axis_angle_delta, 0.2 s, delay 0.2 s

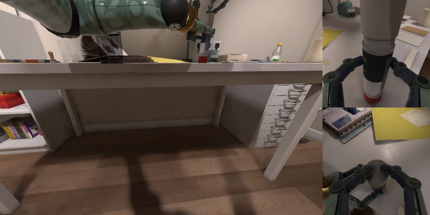R 553 208 903, 20 81 -55, 97 -24 1, 8, tips 0 -9 96, 0 10 97. L 551 212 834, 98 -12 -15, -12 -99 0, 25, tips 0 19 96, 0 -18 96. Head 39 23. Camera 116 58 754, 72 58 -39, 63 -78 0

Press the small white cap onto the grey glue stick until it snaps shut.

right position: 0.3 0.1 -1.0; rotation: -0.93 0.31 -0.17 1.7; gripper: 0.9; thumb: 0.0 -0.1 0.2; index: 0.0 0.0 0.1
left position: 0.0 0.0 0.0; gripper: 1.0; thumb: 0.0 -2.7 -1.5; index: 0.0 3.4 -2.2
